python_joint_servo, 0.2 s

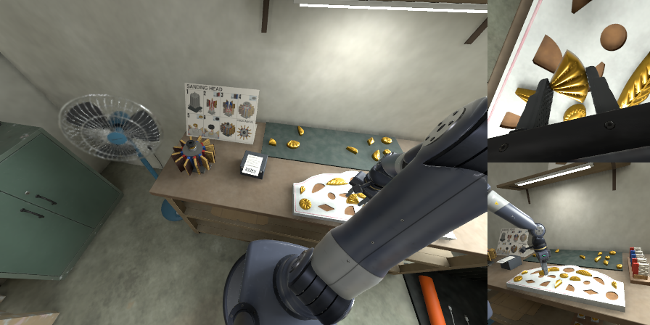R joints 34 32 101 0 46 6, 389 -222 91, 1 -1 -100, 65 76 0, 41. Torso joints 538. Base. Camera 14 167 707, 60 12 -79, 19 -98 0
arm.servo_j([0.595, 0.567, 1.758, 0.002, 0.804, 0.112])
arm.gripper.move(0.041)
torso.move(0.538)
base.move(0.000, 0.000, 0.000)

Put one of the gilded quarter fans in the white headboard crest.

arm.servo_j([0.651, 0.592, 1.826, -0.008, 0.711, 0.115])
arm.gripper.move(0.038)
